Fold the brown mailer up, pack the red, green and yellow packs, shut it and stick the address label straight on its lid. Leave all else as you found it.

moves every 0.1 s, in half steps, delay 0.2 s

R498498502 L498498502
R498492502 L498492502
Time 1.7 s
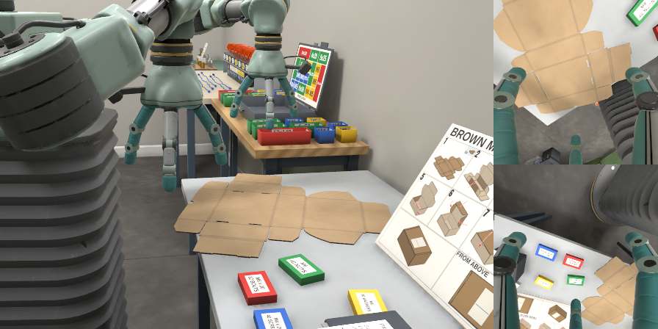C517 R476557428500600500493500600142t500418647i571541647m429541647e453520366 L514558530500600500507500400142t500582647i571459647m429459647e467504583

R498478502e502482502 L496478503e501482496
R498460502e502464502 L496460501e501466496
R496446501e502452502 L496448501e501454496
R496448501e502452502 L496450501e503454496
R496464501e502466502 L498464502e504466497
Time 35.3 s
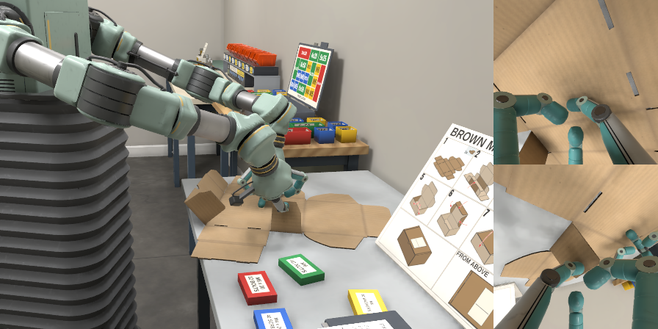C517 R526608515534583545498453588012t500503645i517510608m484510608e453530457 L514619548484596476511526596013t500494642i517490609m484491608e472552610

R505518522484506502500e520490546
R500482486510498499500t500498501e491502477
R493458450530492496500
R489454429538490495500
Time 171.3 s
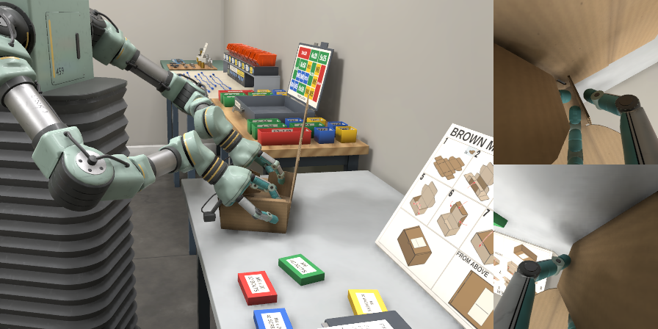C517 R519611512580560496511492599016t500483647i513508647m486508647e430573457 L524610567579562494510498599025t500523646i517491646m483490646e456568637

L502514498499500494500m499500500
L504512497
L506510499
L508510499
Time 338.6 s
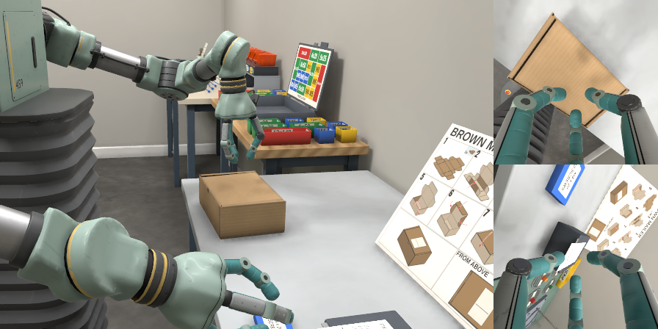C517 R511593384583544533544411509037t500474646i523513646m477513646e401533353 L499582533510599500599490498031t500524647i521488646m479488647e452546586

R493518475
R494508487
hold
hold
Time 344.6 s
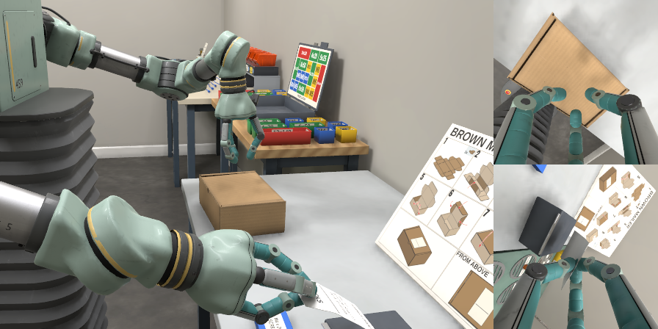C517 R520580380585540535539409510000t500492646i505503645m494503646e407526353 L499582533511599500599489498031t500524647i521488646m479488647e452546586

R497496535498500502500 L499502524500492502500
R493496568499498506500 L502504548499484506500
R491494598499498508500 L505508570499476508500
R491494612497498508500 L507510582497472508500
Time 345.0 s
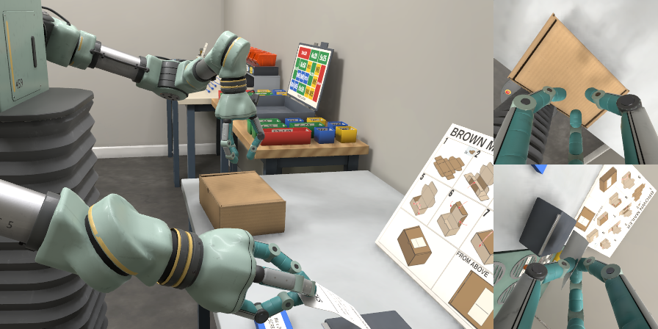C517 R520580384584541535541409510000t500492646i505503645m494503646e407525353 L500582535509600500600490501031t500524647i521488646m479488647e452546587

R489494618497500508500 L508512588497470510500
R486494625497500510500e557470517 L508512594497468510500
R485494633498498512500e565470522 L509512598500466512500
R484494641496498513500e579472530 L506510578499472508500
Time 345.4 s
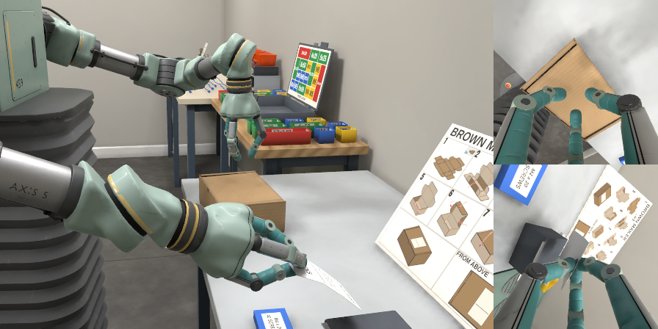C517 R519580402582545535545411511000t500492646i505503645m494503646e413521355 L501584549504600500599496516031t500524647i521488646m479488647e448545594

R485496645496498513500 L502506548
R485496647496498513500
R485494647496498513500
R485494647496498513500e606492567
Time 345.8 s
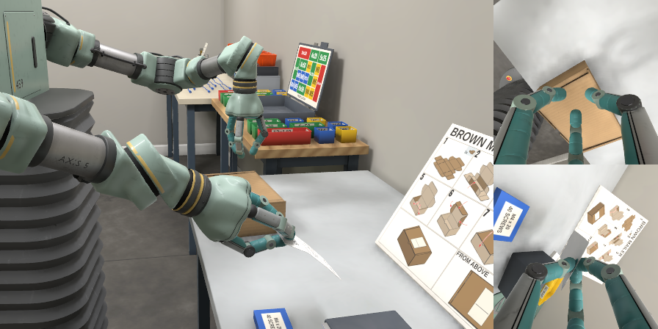C517 R517580424578552535550415513000t500492646i505503645m494503646e425518360 L502586558500600500596500528031t500524647i521488646m479488647e446545598

R485494647496498513500e609490576
R483494647e608494585
R479496646499500506500e602500587
R469500645500500502500
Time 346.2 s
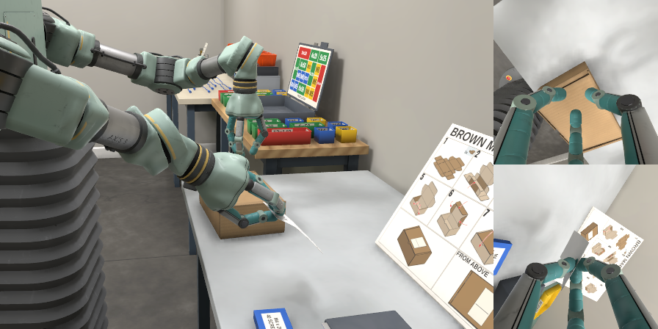C517 R514580447574557534556418515000t500492646i505503645m494503646e441516370 L502586558500600500596500528031t500524647i521488646m479488647e446544598

R460502642502498498500
R456504641501498494500e582540604
R454504641503498492500
R454504641503498492500
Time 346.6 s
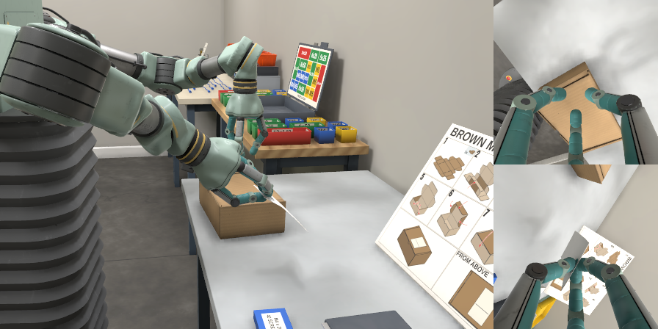C517 R509580469574557535556418515000t500492646i505503645m494503646e454520384 L502586558500600500596500528031t500524647i521488646m479488647e446544598

R454504641503498492500e563556629
R454502641503498490500e556554636
R454502639503500490500e549552641
R452502640503500490500e537558644
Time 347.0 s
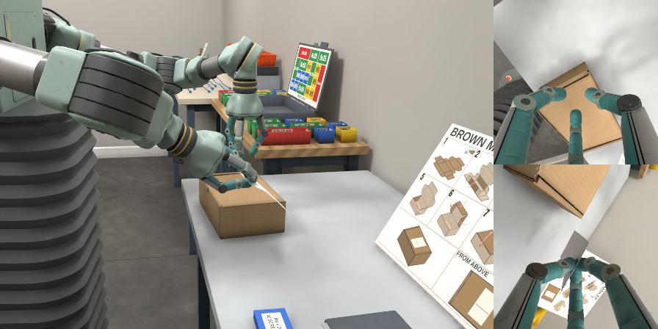C517 R503581491576554536552416515000t500492646i505503645m494503646e465528404 L502586558500600500596500528031t500524647i521488646m479488647e446544598

R452504640503500492500e525560646
R452504640503498492500e513560646 L498496500
R454504637503498492500e505552643
R463502604
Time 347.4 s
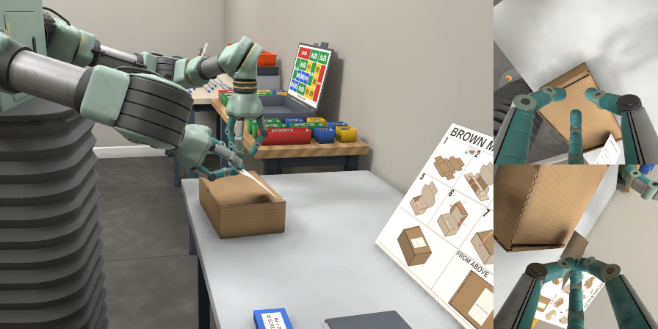C517 R496582513579549537548413514000t500492646i505503645m494503646e470538427 L502586559500600500596500528031t500524647i521488646m479488647e446544598

R476500562
hold
hold
hold
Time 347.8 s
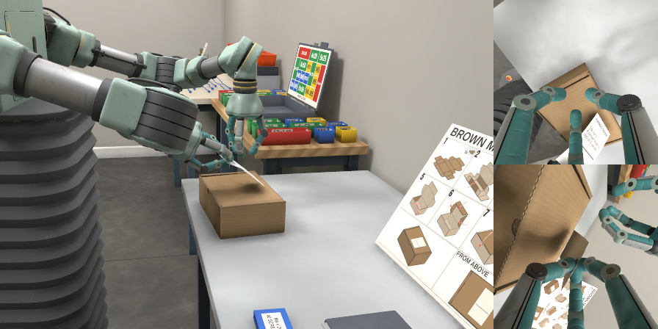C517 R491583527580547538546412513000t500492646i505503645m494503646e469543440 L502586559500600500596500528031t500524647i521488646m479488647e446544598

hold
R498496500
hold
R498496498
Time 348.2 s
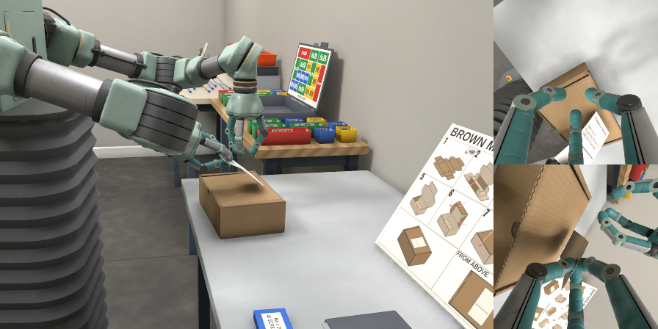C517 R491583527580547538546412513000t500492646i505503645m494503646e469543440 L502586559500600500596500528031t500524647i521488646m479488647e446544598

R499496496 L497496496
hold
hold
L497496496
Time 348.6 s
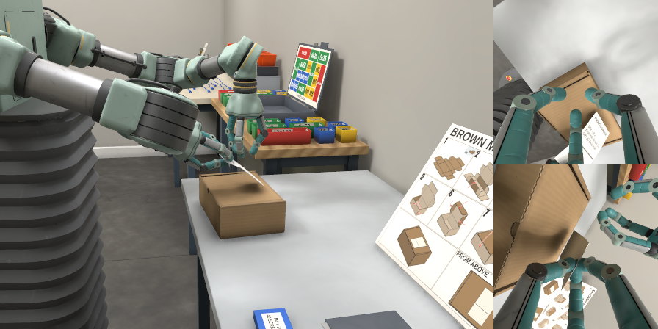C517 R491582527580547538546412513000t500492646i505503645m494503646e469543440 L502586559500600500596500528031t500524647i521488646m479488647e446544598

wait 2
R497512496501500496500
R496526497501500494500 L497498492
R493538495e490526501 L502504469
R491540495e492522503 L508510442
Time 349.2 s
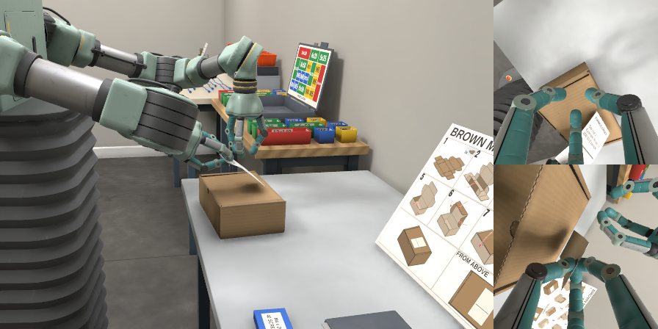C517 R491583527580546538545412513000t500492646i505503645m494503646e469544440 L502586559500600500596500528031t500524647i521488646m479488647e446544598

R492538497499500508500 L514514420
R492536497496500519500 L516516409e534518425
R496530497492500531500 L514518407e532520421
R500524498487500540500 L510520408e528524420
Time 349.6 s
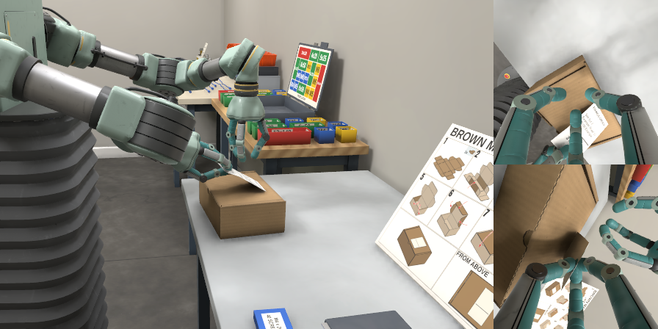C517 R491590526580546538545412513000t500492646i505503645m494503646e468547440 L503588550500600500596500528031t500524647i521488646m479488647e450546591

R502518500486500546500 L502528411
R502514500486500548500 L495536418
R502506500491500536500 L492538441
L491538465
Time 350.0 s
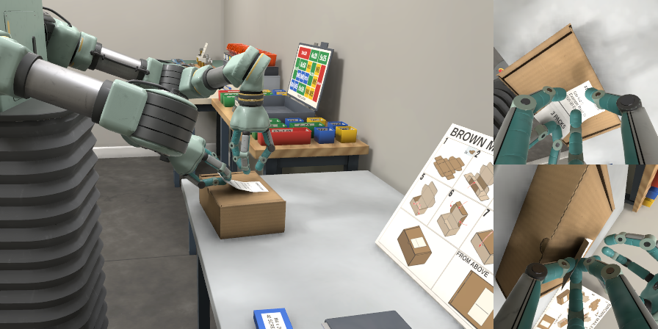C517 R490595526569564534562424519000t500492646i505503645m494503646e470540441 L505592536500600500596500528031t500524647i521488646m479488647e454550580

L494534485
R496496499499500504500 L495528495502502498500
L496526499
L494528499502500498500
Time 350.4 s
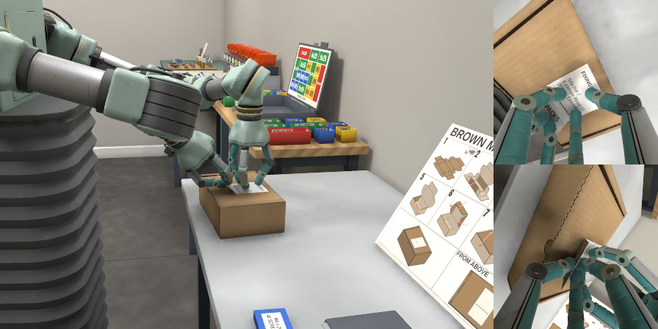C517 R491596526560573532571433521000t500492646i505503646m494503646e471537441 L505598530500600500596500528031t500523646i521488646m479488647e453554576

L494530499
R496496501 L494530499500500500500t500503501
Li500500501
Lt500502501
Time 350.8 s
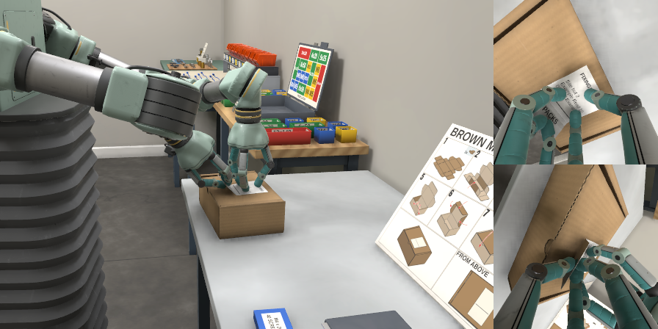C517 R491596526560574531571433521000t500491646i505503646m494503646e471537441 L505598530503600500596497528031t500522646i521488646m479488646e452555576

Lt500498499i496502499m503503499
Lt500494498i491505497m508505497
R500498500 Lt500491497i488507495m511507495
hold
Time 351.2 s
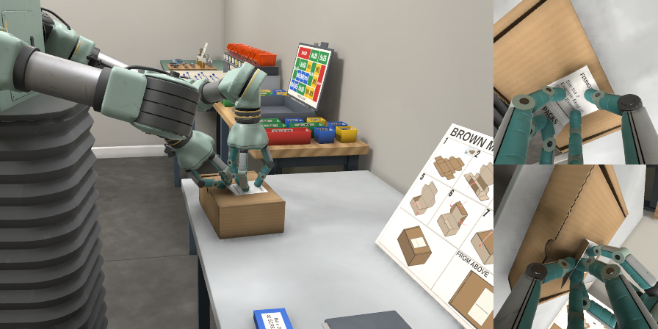C517 R491596526560574531572433521000t500492646i505503646m494503646e471537441 L505599530503600500596497528027t500521644i518489644m482489644e452555576

R500498498 Li495503498m505503498
Lt500498501
Rt500510494i487492491m513492491 Lt500509506i511494506m490494506
Rt500504498i494497497m506497497 Lt500512507m489494506
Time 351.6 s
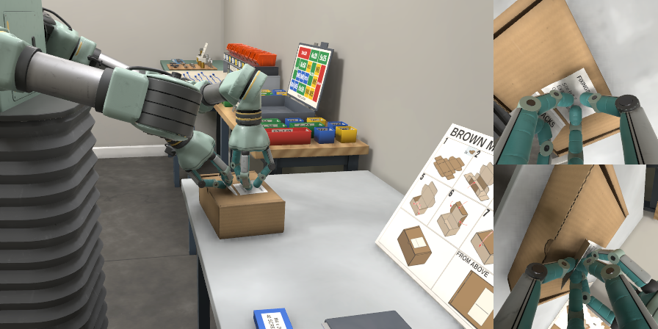C517 R491596526559574532572433521000t500492646i505503646m494503646e471537441 L506600530504600501596496528009t500514641i510494641m490494641e452556576

Rt500499500i501500500m499500500 Lt500514507i511493505m489494505
Rt500498500i502501500m498501500 Lt500515506i511493505m489494505
Rt500498500i504502500m497502500 Lt500515506i511493505m489493505
Rt500497500i504502500m496502500 L500500500500500500500t500516506i512492505m489493505
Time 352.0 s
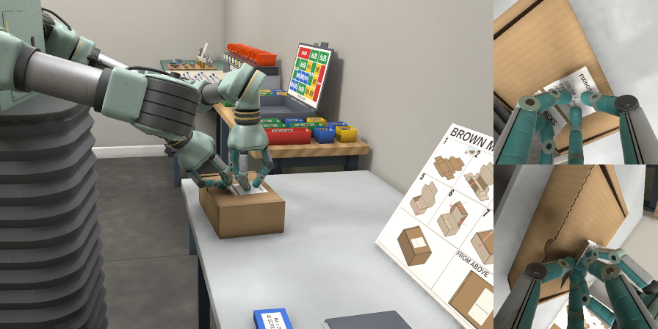C517 R491596526560574532571433521001t500490647i506503646m493504647e471538441 L505599530504600500596496528017t500517644i515492643m485492644e452555576

Rt500495499i506504500m494504500 Lt500517506i512492505m488492505
Rt500494499 Lt500517506i512492505m488492505
R500498500t500494499 Lt500513504m491495503
Rt500496500i502501501 Li508496503
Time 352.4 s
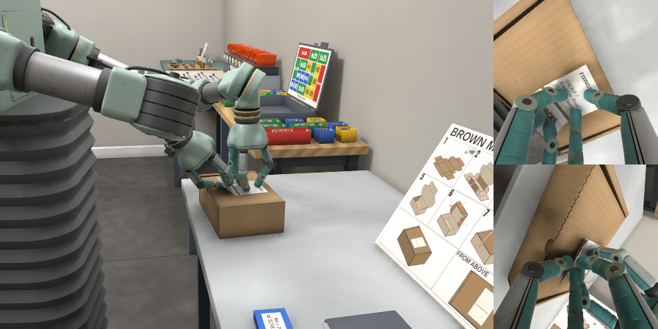C517 R491597526559574532572433521011t500485646i511506646m488506646e471538441 L505598530505600500596496528033t500526647i521488646m479487647e452555576

Ri501501501 Lt500507501i506496502m495498501
R496496499 L492520503501500504500t500505501i505497502m497499501
R492494501t500501500 L490530503501500506500t500503500m498500500
R486490498 L490532501t500501500i504498501m499500500
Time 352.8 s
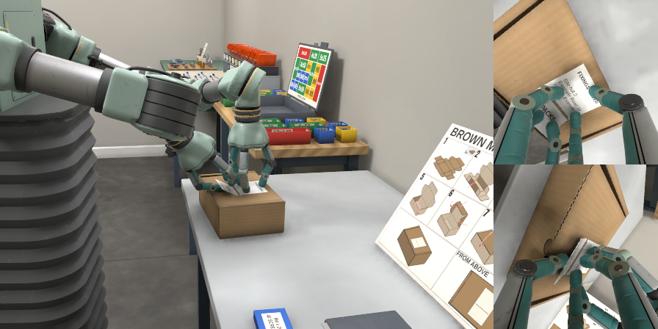C517 R491596526560574532571433521019t500480646i514508647m486508646e471538441 L506598530505600500596495528042t500531649i523486648m475485648e452554576

R477486497t500502500 Lt500499500i503498501m500501500
R469486494t500503500 L490532503t500497500m501501500
R461484493t500503499 Lt500496499i502499501m502502500
R457484492t500503499 Lt500496500m503504500
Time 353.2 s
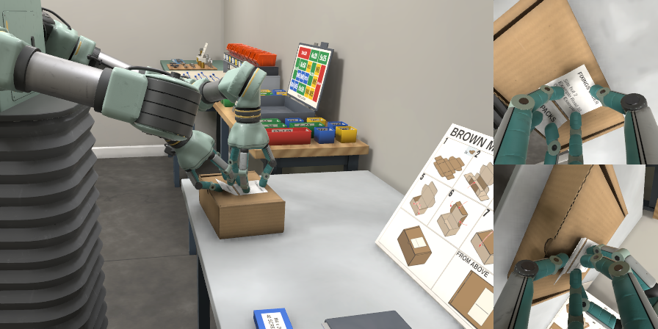C517 R490596526560573531571433521019t500480648i514508647m486508646e471537441 L506598530504600500596496528043t500531648i524486647m475485647e453554576

R459484491t500503498 Lt500497500i501503502m503505500
R463486493t500504497 Lt500498500i500505502m503506500
Rt500505497 Li498507502m503506500
Rt500505496 Lt500501501i498509502m502506500
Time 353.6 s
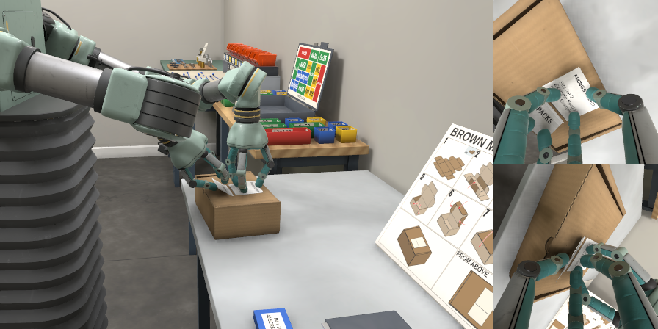C517 R486594524561573531571432521019t500480649i514508647m486508646e471538441 L504598529503600500596498528038t500523646i523479646m478485647e453554576

Rt500506496 Lt500502501i497511502
Rt500504497 Li497512501m502504500
Rt500500501 Lt500502501i498513501
Rt500499502 Li498514501
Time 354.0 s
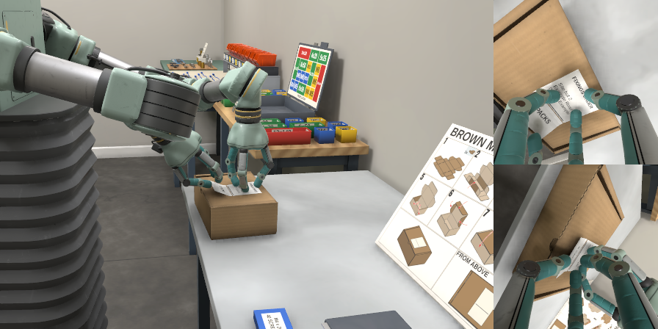C517 R483593524560573532571433521016t500485645i514508647m486508646e471537441 L504598530502600501596498528034t500523647i521479647m479490647e453554576

Li498515501m501500500
Rt500499501 Lt500502501i498515500m500499500
Li501514500
R502500502 Li501515500m499498500
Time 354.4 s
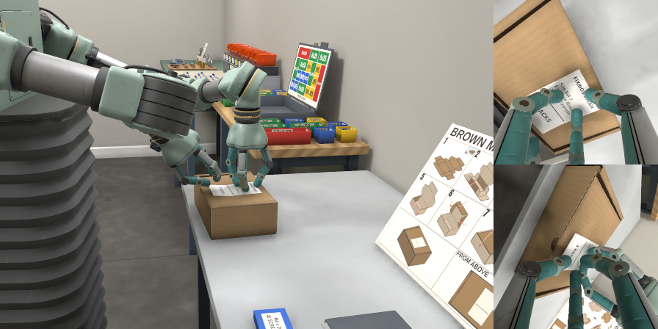C517 R483593524560574532571433521016t500484647i514508647m486508646e471537441 L504598530502600501596498528030t500523646i519484647m480491646e453554576

R504502501 Lt500503501
Li502516499m499497500
R504504501 Lt500503501i502517499
Li503517500m499498501
Li503518500
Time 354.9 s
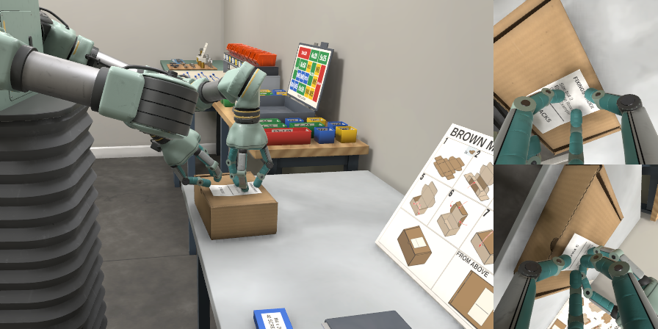C517 R483593524560574532571433521016t500484647i514508647m486508646e471537441 L504598530502600501596497528031t500523646i519485646m480489646e453554576

R502500500
Lt500503502i504519499m498498501
R498492486500502502500
R491472451499504508500e506468457 Li504520499m498497501
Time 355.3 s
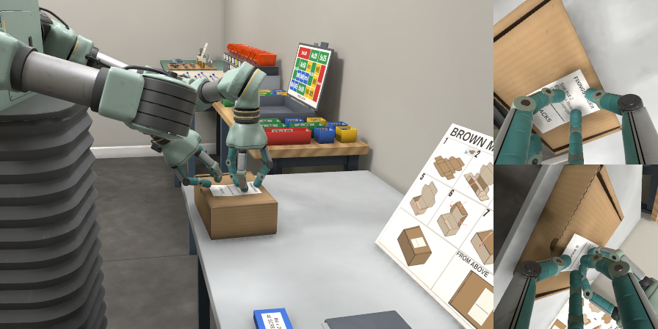C517 R483594524560574532571433521016t500484647i514508647m486508646e471538441 L504598530502600501596498528031t500524646i519485647m480489646e453554576

R497456416498506512500e508446420 Li505520499
R522448392496504517500 Li505521499m498498501
R549450385494502517500 L501522506
R571454384494502517500 L501504506i506521498
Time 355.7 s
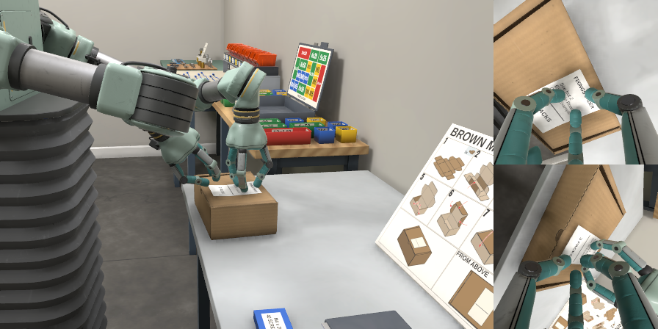C517 R482590516557576530574436520016t500484647i514508647m486508646e472532431 L504598530503600501596497528031t500524646i519485647m480488646e453554576

R584456388496504517500 L492488503500502500500i506522498m498498501
R590460391498510512500 L465482495500504498500m499499500
R593462395499514510500 L436478486501506494500t500498500i503510498m500501500
R591462395499516508500 L415474481503506490500t500497499i501501499m501501499
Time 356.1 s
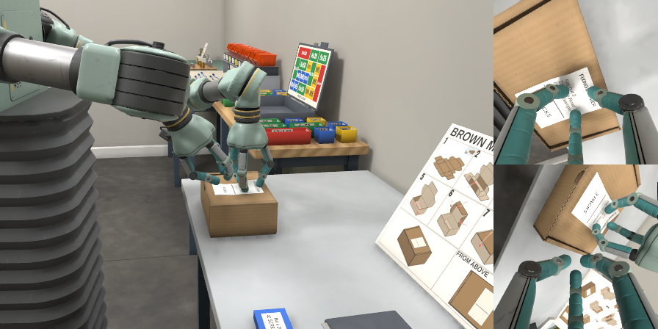C517 R494583498550582527580444520016t500484647i514508647m486508646e469522412 L504598530503600501596497529035t500528648i524501646m478487647e453553577

R580466407499514506500 L417482481503504490500i500496500m501501500e486504528
R556476434499510504500 L440500486t500498499i499494500
L466518490i499494500
L486532498i497490501
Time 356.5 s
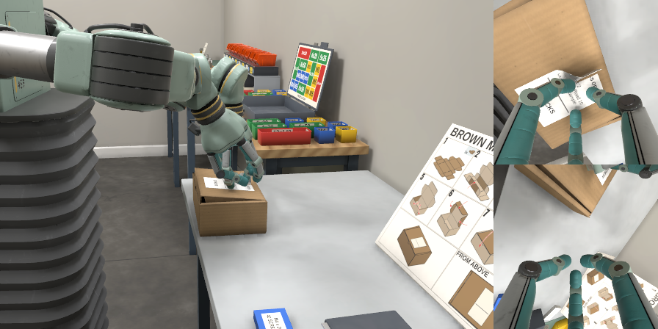C517 R508578482548584523584448514016t500484647i514508647m486508646e465518400 L493595527508600502596492526033t500525647i526504645m480488646e451553583

L492534499i497489501
Lm498498501
L494504501i500496501
L496474503i500495502m497497502
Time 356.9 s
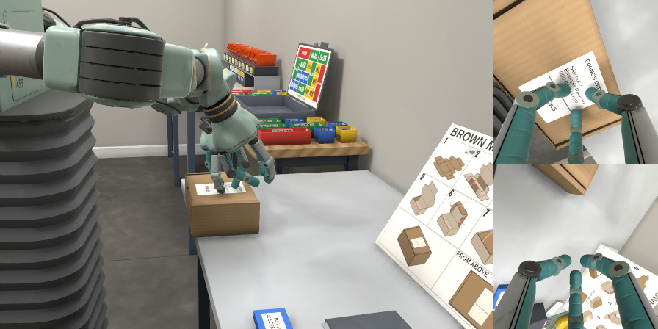C517 R511577480548585522585449513016t500484647i514508647m486508646e464517400 L491599526508600502596491526029t500524647i522495645m481490645e449556583

L494448515i501494502
L488426546501500496500i499493502
L478420580501502494500i499497500m500499500e486444578
L471422603501500492500m501500500e470448595
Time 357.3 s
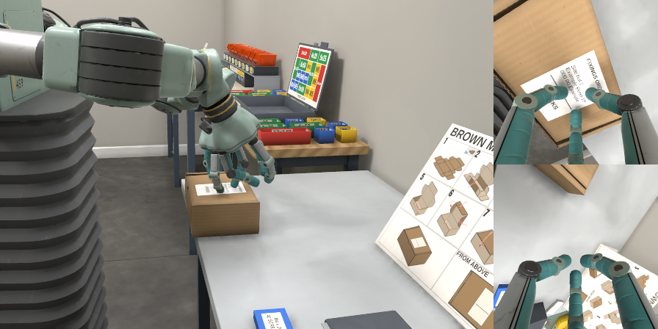C517 R511578480548585521585449513016t500484647i514508647m486508646e464517400 L490595527508600502596492526033t500524647i522490647m479488647e450551585

L469426615501500494500i500501499e459454598
L469434619501500494500m501501500
L468446623
L466458626
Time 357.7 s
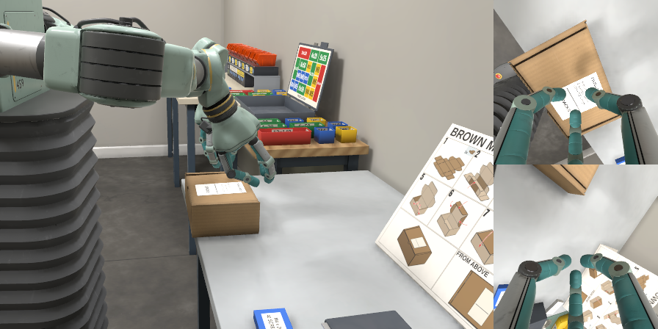C517 R510577480548585521585449513016t500484647i514508647m486508646e464517400 L486583542512599503596487525032t500524647i521488647m479487647e444543601

L464466628
L465470630
L469474617e422486569
L476482580e447496541
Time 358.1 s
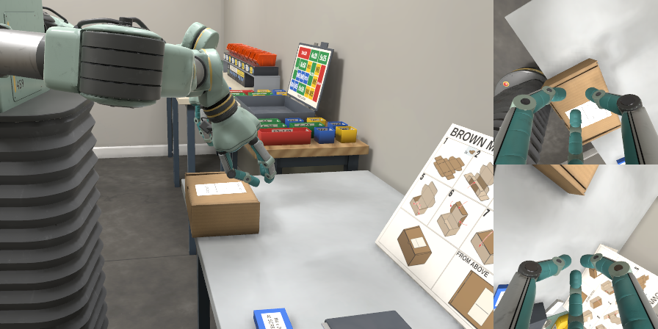C517 R511578480548585521585449513016t500484647i514508647m486508646e464517400 L481576565514599503596486525032t500524647i521488646m480488647e432538616

hold
hold
L498498502
hold
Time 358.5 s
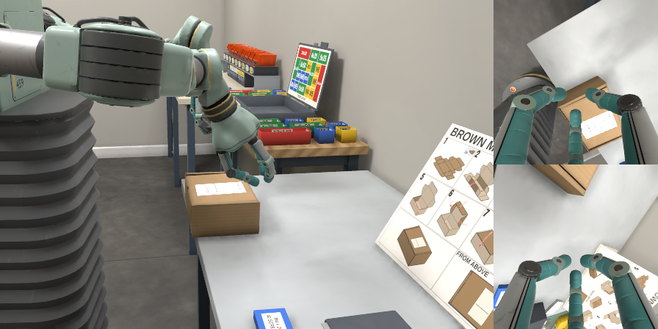C517 R511577480548585521585449513016t500484647i514508647m486508646e464517400 L478574575514599503596486525032t500524647i521488646m480488647e425537622

hold
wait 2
R496496499
R494496497
hold
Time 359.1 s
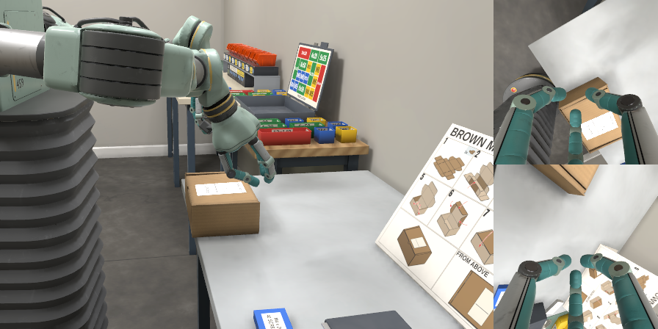C517 R511578480548585521585449513016t500484647i514508647m486508646e464517400 L478574575513599503596486525032t500524647i521488646m480488647e425538622

hold
hold
hold
R460506521502500502500
R423516544
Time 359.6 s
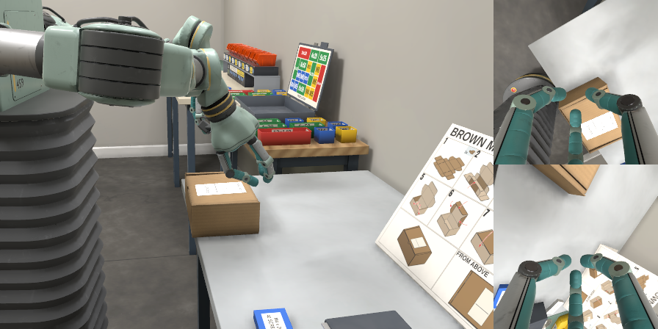C517 R510577480548585521585449513016t500484647i514508647m486508646e464517400 L478574575513599503596486525032t500524647i521488646m480488647e425538622

R391526563503498504500
R380530570504498503500
R378530571
R376532571504498503500
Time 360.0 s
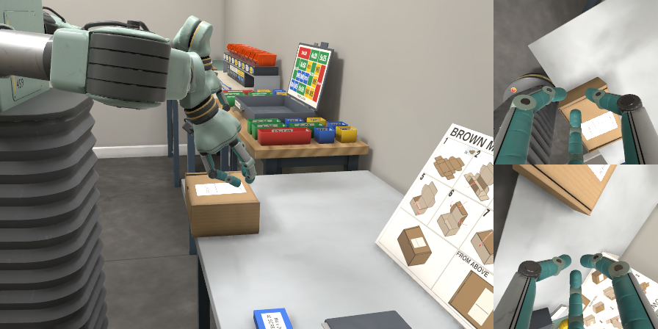C517 R497581487547585523585450513016t500484647i514508647m486508646e466519405 L478574575513599503596486525032t500524647i521488646m480488647e425538622

R378532573
R383534576504498503500
R396542586504502503500
R410552595507506505500
